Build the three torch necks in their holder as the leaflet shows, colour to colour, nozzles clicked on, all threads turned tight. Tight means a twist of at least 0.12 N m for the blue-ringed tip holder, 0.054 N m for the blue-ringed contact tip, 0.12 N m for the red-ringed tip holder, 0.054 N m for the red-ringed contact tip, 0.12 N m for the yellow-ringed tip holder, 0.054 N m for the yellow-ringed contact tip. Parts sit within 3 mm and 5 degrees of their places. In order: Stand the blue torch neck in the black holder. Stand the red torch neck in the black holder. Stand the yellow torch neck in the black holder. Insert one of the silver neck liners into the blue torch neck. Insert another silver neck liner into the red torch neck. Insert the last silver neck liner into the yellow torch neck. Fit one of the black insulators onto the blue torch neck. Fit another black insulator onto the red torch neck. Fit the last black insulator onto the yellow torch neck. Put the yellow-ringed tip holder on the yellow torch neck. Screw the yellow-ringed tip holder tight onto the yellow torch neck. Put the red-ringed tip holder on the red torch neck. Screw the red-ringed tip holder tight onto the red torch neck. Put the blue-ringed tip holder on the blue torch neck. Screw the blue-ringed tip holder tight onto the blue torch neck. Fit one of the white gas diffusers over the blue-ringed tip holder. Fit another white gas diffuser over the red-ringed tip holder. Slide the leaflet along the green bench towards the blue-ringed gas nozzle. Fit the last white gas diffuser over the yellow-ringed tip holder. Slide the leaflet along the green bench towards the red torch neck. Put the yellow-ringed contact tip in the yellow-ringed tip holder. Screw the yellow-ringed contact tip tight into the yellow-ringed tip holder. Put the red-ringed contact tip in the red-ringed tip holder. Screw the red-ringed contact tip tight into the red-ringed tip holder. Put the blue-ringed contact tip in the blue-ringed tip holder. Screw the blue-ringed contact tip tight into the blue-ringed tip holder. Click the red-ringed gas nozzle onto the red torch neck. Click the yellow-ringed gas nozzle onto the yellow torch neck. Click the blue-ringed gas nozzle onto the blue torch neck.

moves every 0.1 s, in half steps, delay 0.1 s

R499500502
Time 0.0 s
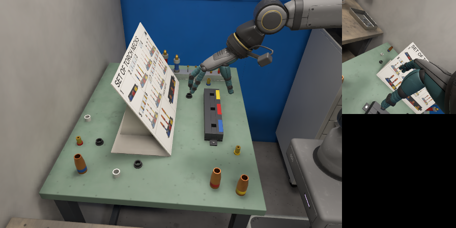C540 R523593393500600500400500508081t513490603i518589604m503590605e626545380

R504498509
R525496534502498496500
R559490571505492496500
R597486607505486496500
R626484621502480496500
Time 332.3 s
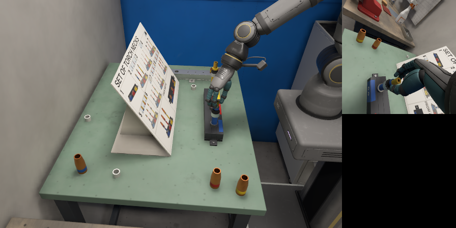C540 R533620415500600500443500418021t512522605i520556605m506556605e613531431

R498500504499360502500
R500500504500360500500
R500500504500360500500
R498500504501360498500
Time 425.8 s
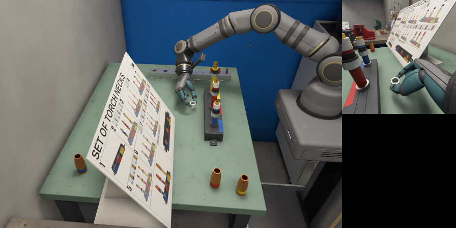C540 R516644443550571450429500430008t513525604i513553605m505538553e573573464

R500518500
hold
hold
hold
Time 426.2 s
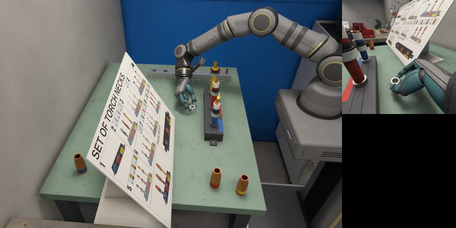C540 R516647443550571450429500430008t513525604i513553605m505538553e573575464

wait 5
R500506500
R502510501
R502516501
R500514500
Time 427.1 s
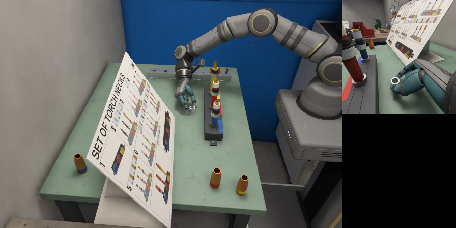C540 R516648443550571450429500430008t513525604i513553605m505538553e573576464

R500512500
hold
hold
hold
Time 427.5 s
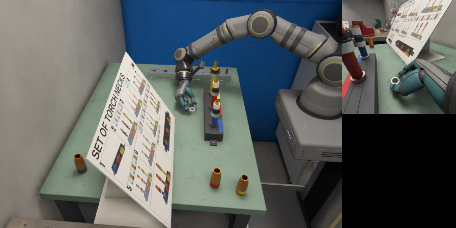C540 R516650443550571450429500430011t513523604i513555605m505538553e572577464

hold
Rt500504499i500497499
Rt499500500i500499500
Rt500499500i500501500
Rt500498500i500501500
Rt500498500i500502500
Rt500497500i500503500
Rt500496500i500505500m500499503
Rt500496500m500500505
Ri500503500m500500505
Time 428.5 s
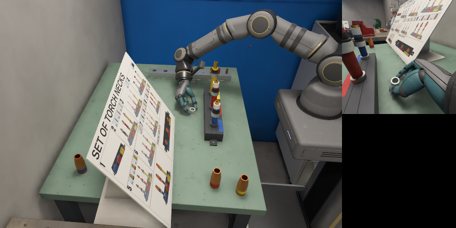C540 R516650443550571450429500430017t513519604i513560605m505537556e572577464

Rm500500505
R500490500m500499504
R500476500m500500502
R500466500m500500502
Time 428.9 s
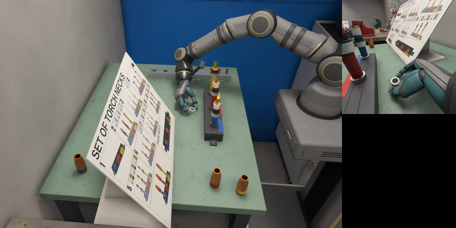C540 R516648443550571450429500430018t513518604i513561605m505537561e573576464

R500464500
R500472500
R500482500m500500501
hold
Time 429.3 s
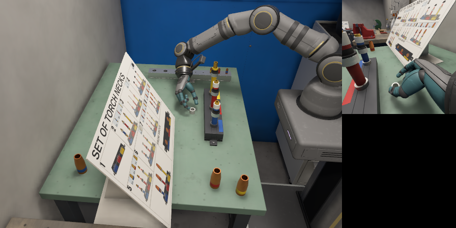C540 R516643443550571450429500430018t513518604i513561605m505537562e574573464

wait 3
Rt500499501i500502501m500500501
Rt500493502i501509502m499500510
Rt500483501i502517501m498509527
Rt500477499i504521499m498533539
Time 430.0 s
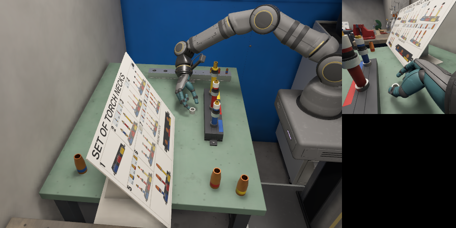C540 R516643443550571450429500430030t512511606i513570607m505537574e574573464

Rt500479497i505518497m500550531
Rt500486497i505512497m502539515
Rm502524502
Ri502503500m501511500
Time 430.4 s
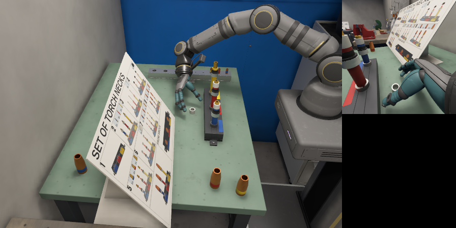C540 R516643443550571450429500430081t512490603i519588604m505584605e574573464

hold
hold
hold
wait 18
R501496498506488506500t500509502i500493501m500496500
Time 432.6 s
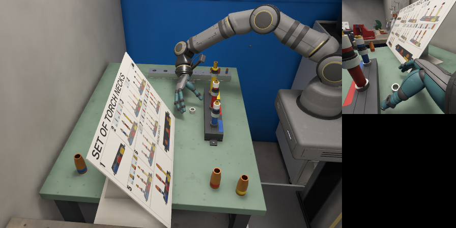C540 R516643443550571450429500430081t512489603i520589604m505590605e574573464

R502492496511474513500t500515502i500487501m500490500
R501490494520454527500t500516501i500486501m500488500
R501490494525440538500t500512500i500488500m500488500
R502490492526428548500t500510500i500488500m500488500
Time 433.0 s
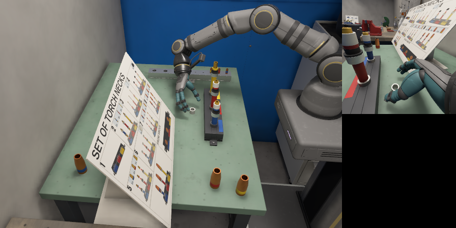C540 R516642443548583471449499414055t513507605i520572605m505576605e572571461

R504490493525420555500t500512500i500489500m500488500
R507494492520420556500t500507500i500493500m500488500
R506496497513424555500t500504500i500495500m500495500
R506498497505432550500t500503500i500497500m500495500
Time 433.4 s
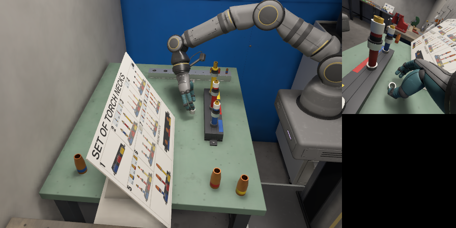C540 R516642443525597498492500400036t512515605i520563605m505564605e573565457

R505498498501440544500m500499500
R505500498496450537500t501507499i500496499m500496499
R504500500497460530500t500501500i500499500m500499500
R504504500496472520500m500499500
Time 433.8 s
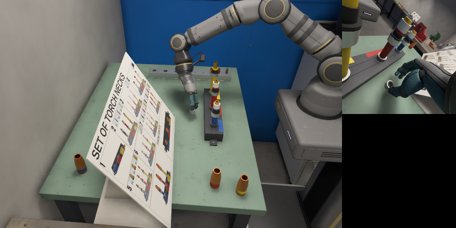C540 R517642443506600501518500402029t513519604i520560605m505561605e576562457

R502508501498482512500
hold
hold
R499502502
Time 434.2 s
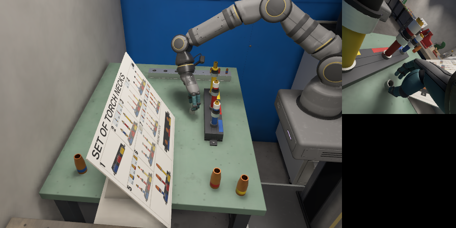C540 R517643443500600500526500403031t513518605i520561605m505562605e576561458

hold
hold
hold
R502514501499500502500
R504526502
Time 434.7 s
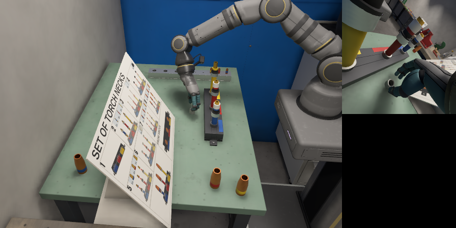C540 R517645443500600500526500403031t513518605i520561605m505562605e576562458

R504532502
R502528501
R500518500
hold
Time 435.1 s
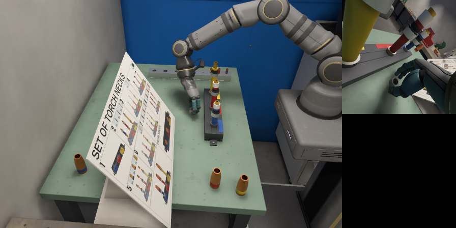C540 R517649443500600500526500403031t513518605i520561605m505562605e575564459

hold
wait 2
R500500500t500506500i500495500m500495500
hold
Rt500506500i500495500m500495500
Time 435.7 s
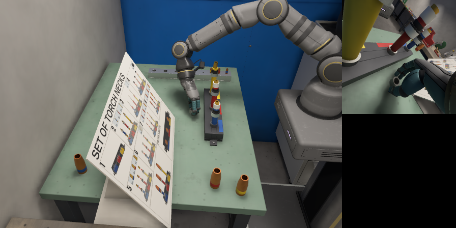C540 R517649443500600500526500403024t513521605i520557605m505558605e575564459

Rt500505500i500495500m500495500
Rt500505500i500495500m500495500
Rt500505500i500494500m500495500
Rt500502500i500498500m500499500
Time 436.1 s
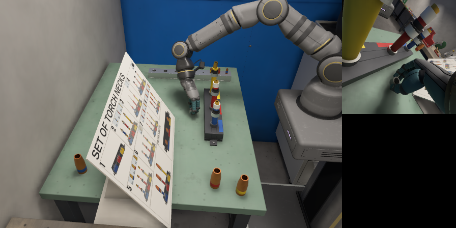C540 R517649443500600500526500403016t513525605i520553606m505553606e575564459

Rt500506498i500497499m500498499
Rt501510496i499496498m500497498
Rt501510497
R499490502t501510497i499494498m500495498
R499470502t501509498
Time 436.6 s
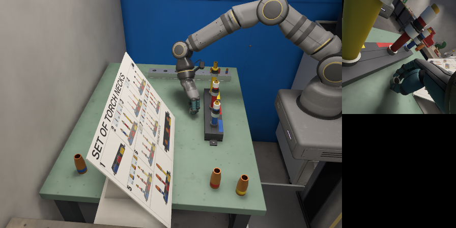C540 R517649443500600500526500403014t513526604i520553605m505553605e575564459

R503440504500502500500
R506410506500504500500
R513384509500510500500
R522366519500520500500
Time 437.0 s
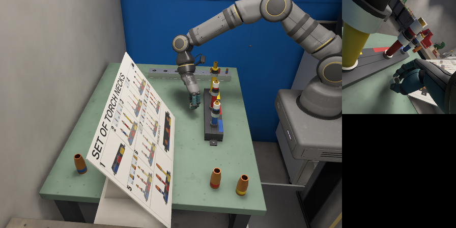C540 R518637444499600500523500403014t513526605i520552605m505553605e579557457

R533360527500532500500
R543364537498544499500
R552380542499552497500
R554398548499558497500
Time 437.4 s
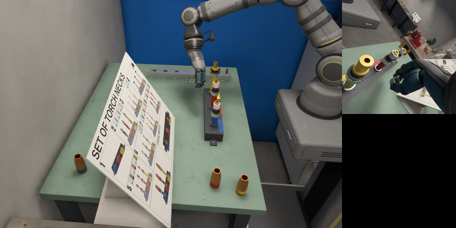C540 R523617448499600500506500400014t513526605i520552605m505553605e592544455

R554422548499558497500
R551440544498554499500
R545460538500546500500
R540476535500540500500
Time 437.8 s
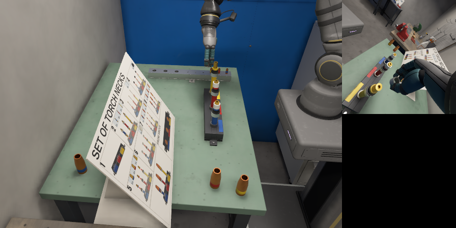C540 R533603456500600500470500404014t513526605i520552605m505553605e605536449

R529492527500530500500
R520504518
R509510509499508497500
R503510504
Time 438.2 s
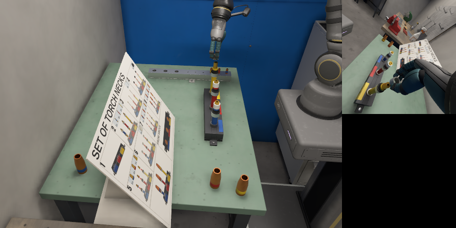C540 R537602459500600500458500409014t513526605i520552605m505553605e609534446

hold
R499502502500500500500
hold
hold
hold
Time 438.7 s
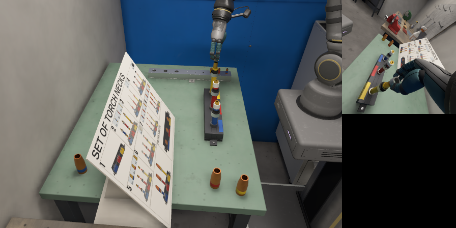C540 R537603460500600500458500409014t513526605i520552605m505553605e609534446

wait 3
R505504507478500511500
R508508515457500520500
R511512522441500529500
R510512524439500528500
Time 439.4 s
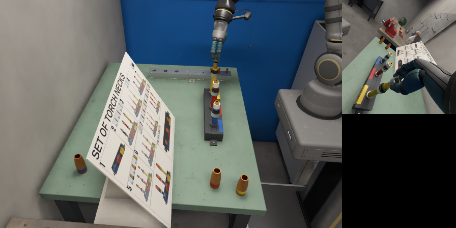C540 R538604461490597478459475412014t513526605i520552605m505553605e608536451

R507510517455500521500
R503508511473500512500
R501506503
R500506500
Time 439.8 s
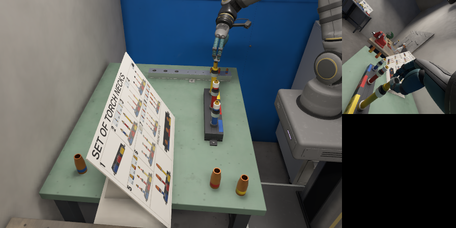C540 R538605462482591462462458418014t513526605i520552605m505553605e607539458

R499504497
R497504496
R497502494
R495500493
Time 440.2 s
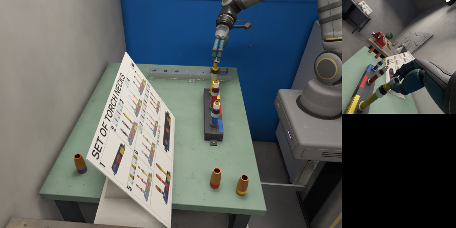C540 R538606462482591462462458418014t513526605i520552605m505553605e607539458

R496500491509500496500
R494498490518500492500
R494498490531500485500
R492498489539500483500
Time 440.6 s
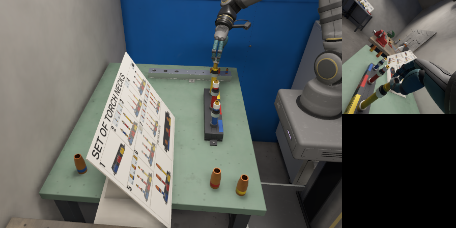C540 R537606460487595472460470414014t513526605i520552605m505553605e607537455

R494500490543500480500
R494502490542500482500
R497506494536500483500
R497508496527500488500
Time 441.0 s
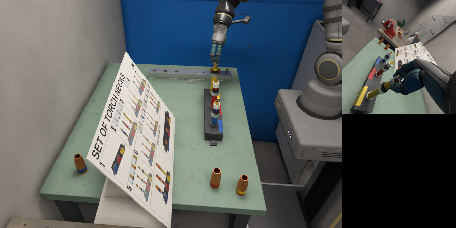C540 R537607460498600495458494409014t513526605i520552605m505553605e608535448

R498512499518500492500
R499516502
R500518500
R502518501
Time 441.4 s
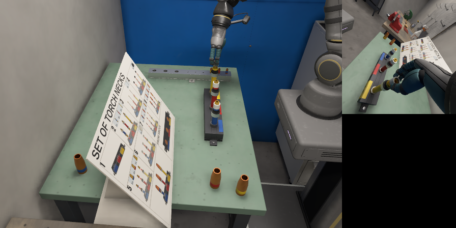C540 R537609460500600501458501409014t513526605i520552605m505553605e608534447

R500514500
R499508502
hold
Rt502510497m500497499
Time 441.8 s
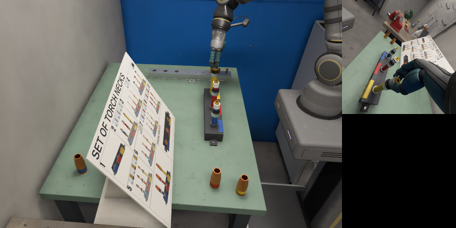C540 R537611460500600501458501409014t513526605i520552605m505553605e607535448

hold
hold
Rt500505499i499497500m500498500
Rt499500500i500499500m500499500
Rt500499500i500501500m500501500
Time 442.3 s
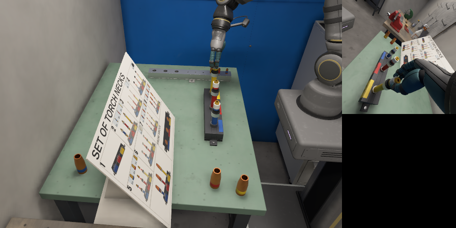C540 R537611460500600501458501409015t513526605i520553606m505553605e607535448

Rt500498500m500502500
Rt500498500i500502500m500503500
Rt500497500i500503500m500503500
Rt500495500i500505500m500504500
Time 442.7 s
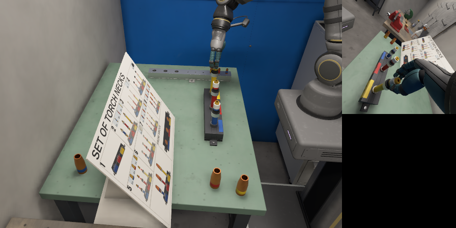C540 R537611460500600501458501409021t513522605i521556606m505556605e607535448

hold
hold
Rm500501500
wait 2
R500488500
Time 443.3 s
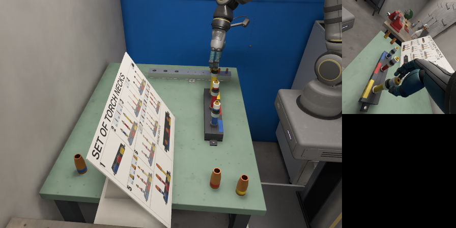C540 R537611460500600501458501409028t513519605i521559606m505559606e607535448

R500466500
R500440500
R500422500
R500426500
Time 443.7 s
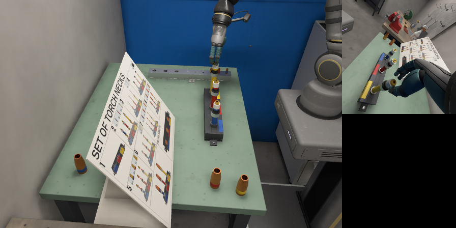C540 R537602460500600501458501409028t513519605i521559606m505559606e609534445

R500446500
R500470500
R497486501
hold
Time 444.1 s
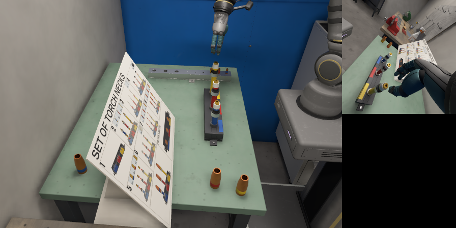C540 R537596460500600501458501409028t513519605i521559606m505559606e610533444

hold
hold
B501500500
B510500500
B525500500
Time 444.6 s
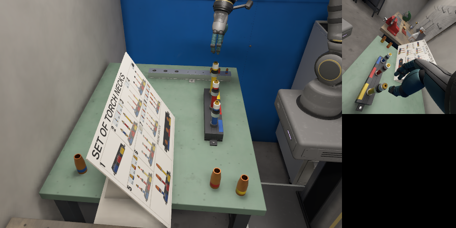C540 R537596460500600501458501409028t513519605i521559606m505559606e609533444

B541500500
B550500499
B550501499
B542501500
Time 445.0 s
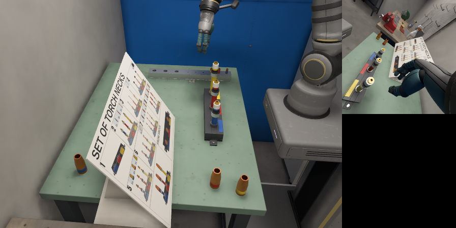C540 R520596462500600501458501409028t513519605i521559606m505559606e591533446

R504498500 B526500500
hold
hold
hold
